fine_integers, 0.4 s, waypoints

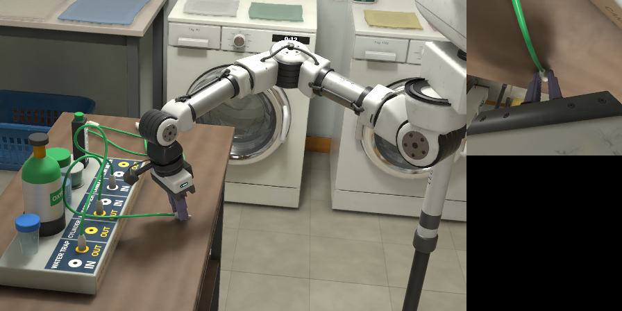R 742 -103 865, -22 -10 -97, 42 -91 0, 14. Base. Camera 894 1297 1735, -17 -87 -46, -99 16 5
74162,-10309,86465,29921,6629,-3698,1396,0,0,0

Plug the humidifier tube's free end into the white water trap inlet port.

71484,-9812,91015,30323,6587,-2232,0,0,0,0
